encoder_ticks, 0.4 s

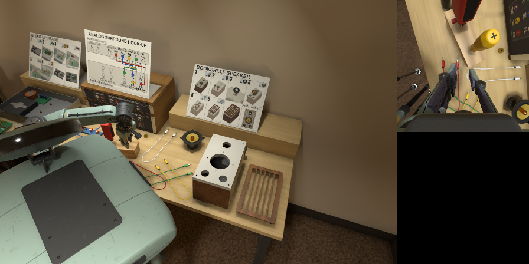R joints 0 110 71 122 -102 -103 -143, 444 -351 968, 28 -4 -96, 30 -94 13, 26. Torso joints 608. Base. Camera -506 -9 1921, 56 -47 -68, -64 -76 1
2053,3294,2857,3431,892,879,422,26,608,0,0,2048

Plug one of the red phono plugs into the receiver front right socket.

2097,3238,3002,3434,942,912,367,26,608,0,0,2048
